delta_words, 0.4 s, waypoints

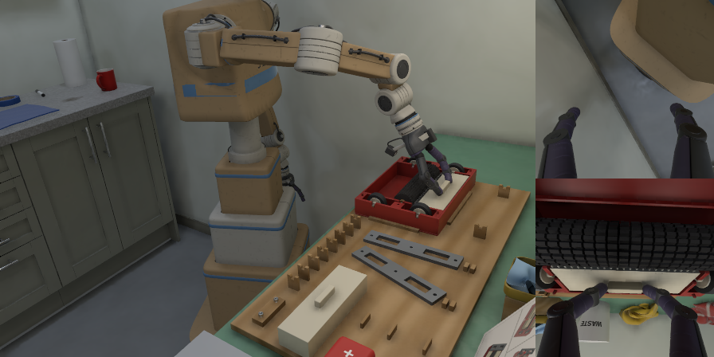R 370 516 967, 43 84 -32, 61 -1 79, 50, tips 0 -33 145, 0 34 146. L 0 946 1701, 8 100 -2, -89 6 -45, 126, tips 0 75 146, 0 -74 147. Base. Camera 1409, -4 43 90, 100 9 0

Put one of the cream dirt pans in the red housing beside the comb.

R right 0 open 8t500495501i500504500 L right 0 tipaway 0t500500500i500500500 B500500500
